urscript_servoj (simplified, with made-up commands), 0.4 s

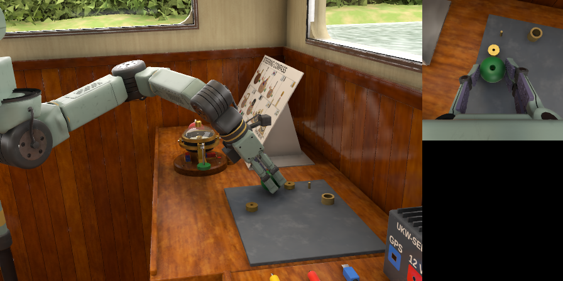R joints -45 102 86 117 111 82 -80, 781 -95 867, 56 6 -83, 9 -100 -1, 50. Torso joints 579. Base. Camera 437 -937 1266, 22 92 -32, 97 -25 -4
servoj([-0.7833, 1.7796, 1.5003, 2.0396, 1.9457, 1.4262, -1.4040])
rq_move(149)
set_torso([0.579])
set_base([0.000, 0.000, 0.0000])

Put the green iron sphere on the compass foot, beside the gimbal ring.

servoj([-0.8539, 1.8507, 1.3439, 2.0588, 1.8081, 1.5150, -1.3707])
rq_move(167)
set_base([0.000, 0.000, 0.0003])
